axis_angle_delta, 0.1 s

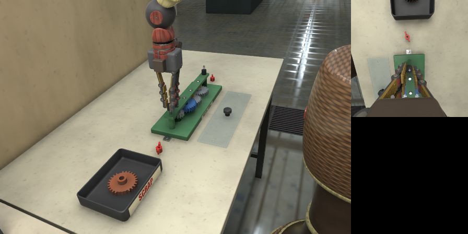R 576 213 120, 1 0 -100, 98 18 1, 18. Base. Camera 83 808 571, 52 -65 -55, -81 -58 -8

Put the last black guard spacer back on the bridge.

position: 0.0 0.0 -0.8; gripper: 5.8
base: 0.0 0.0 0.0
